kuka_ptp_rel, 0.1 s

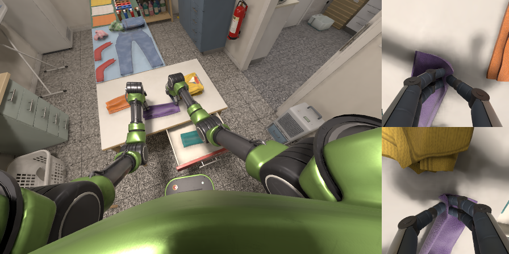R joints -20 38 58 10 -63 164, 693 18 854, -9 -4 -100, -82 -56 9, 1, tips 0 -8 141, 12 11 144, -12 10 145. L joints -1 26 80 -11 -72 -161, 668 224 857, -9 -3 -100, 95 30 -9, 0, tips 0 9 145, 12 -8 146, -12 -8 147. Torso joints 613. Base. Head -9 63. Camera 99 -8 1598, 45 -7 -89, -15 -99 0

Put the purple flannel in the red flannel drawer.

R: PTP_REL {A1 0.11, A2 -0.93, A3 2.82, A4 0.37, A5 -1.21, A6 -0.10}
R: GRIP(0.0)
L: PTP_REL {A1 -0.32, A2 -0.80, A3 2.35, A4 -0.52, A5 -0.74, A6 -0.02}
